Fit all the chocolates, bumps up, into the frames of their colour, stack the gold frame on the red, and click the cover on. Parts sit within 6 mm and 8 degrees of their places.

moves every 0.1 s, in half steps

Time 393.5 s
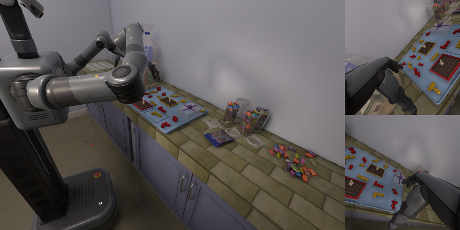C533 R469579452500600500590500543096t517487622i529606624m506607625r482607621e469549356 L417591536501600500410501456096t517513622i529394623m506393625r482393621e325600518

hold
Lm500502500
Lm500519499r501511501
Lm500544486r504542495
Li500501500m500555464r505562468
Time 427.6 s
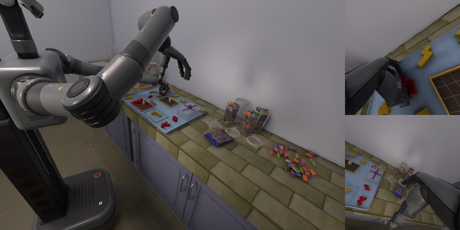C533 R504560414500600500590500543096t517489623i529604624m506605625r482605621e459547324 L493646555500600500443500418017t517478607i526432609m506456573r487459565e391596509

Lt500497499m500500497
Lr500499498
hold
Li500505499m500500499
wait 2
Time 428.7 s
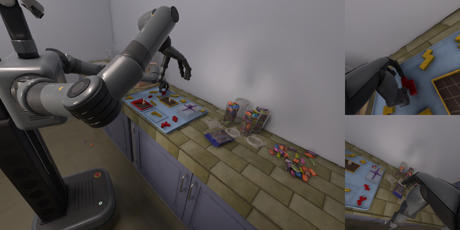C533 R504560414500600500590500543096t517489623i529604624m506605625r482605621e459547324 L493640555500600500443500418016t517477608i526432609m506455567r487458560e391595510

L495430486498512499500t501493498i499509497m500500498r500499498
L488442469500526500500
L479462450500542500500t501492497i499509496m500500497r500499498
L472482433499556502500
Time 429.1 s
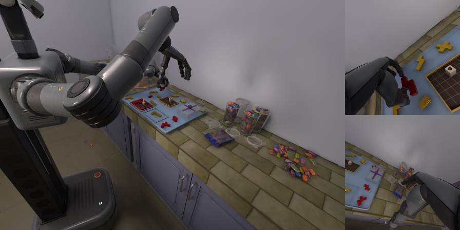C533 R504560414500600500590500543096t517489623i529604624m506605625r482605621e459547324 L490629547500600501424501435016t517477608i526432610m506455565r486457558e383593516

L468494422499564502500
L467500416497570500500
L465502415497572500500
L466500414497572500500e455492517
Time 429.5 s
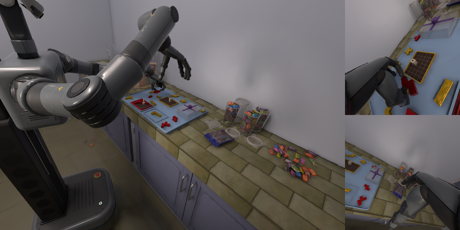C533 R504560414500600500590500543096t517489623i529604624m506605625r482605621e459547324 L483629531500600501403500475016t517477608i526432610m506455564r486457557e370595521

L466500414497570500500e465488514
L465500415497570500500
L467500416497570500500
L469504420497568500500
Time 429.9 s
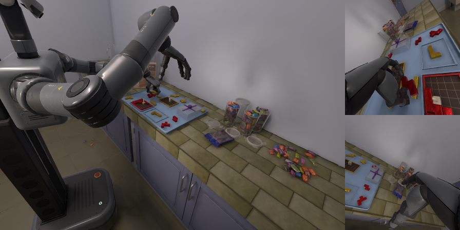C533 R504560414500600500590500543096t517489623i529604624m506605625r482605621e459547323 L474629510500600501406500533016t517477608i526432610m506455564r486457557e363593524

L473508428499560502500
L478524445499546502500
L484540464497530500500
L492546484497516500500
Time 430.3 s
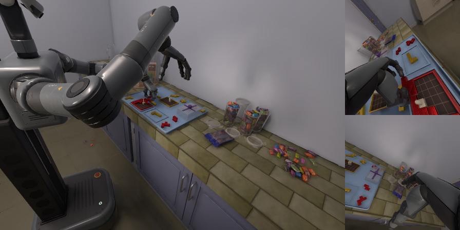C533 R504560414500600500590500543096t517489623i529604624m506605625r482605621e459547323 L470635500500600500420500560016t517477608i526432610m506455564r486457557e363595523

L498542496
L500526500
L500508500
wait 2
L500500500
